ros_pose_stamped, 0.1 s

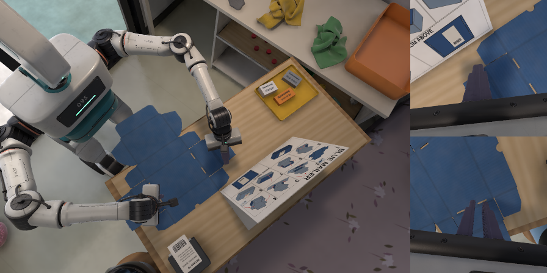R 561 -116 102, -2 18 -98, 58 -80 -16, 16. L 682 163 81, 36 -20 -91, -67 -74 -10, 0. Base. Camera 698 -98 1113, -13 27 -95, 82 57 5
right_pose: {position: {x: 0.5606, y: -0.1163, z: 0.1015}, orientation: {x: -0.949, y: -0.302, z: -0.017, w: 0.091}}
right_gripper: {position: 0.0160}
left_pose: {position: {x: 0.6815, y: 0.1632, z: 0.0812}, orientation: {x: 0.908, y: -0.362, z: 0.208, w: 0.029}}
left_gripper: {position: 0.0000}
base: {forward: 0.0000, left: 0.0000, turn_left: 0.000}

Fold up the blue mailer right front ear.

right_pose: {position: {x: 0.5945, y: -0.1153, z: 0.0875}, orientation: {x: -0.991, y: -0.097, z: -0.024, w: 0.092}}
right_gripper: {position: 0.0000}
left_pose: {position: {x: 0.7164, y: 0.1527, z: 0.0740}, orientation: {x: 0.958, y: -0.181, z: 0.222, w: 0.030}}
left_gripper: {position: 0.0001}
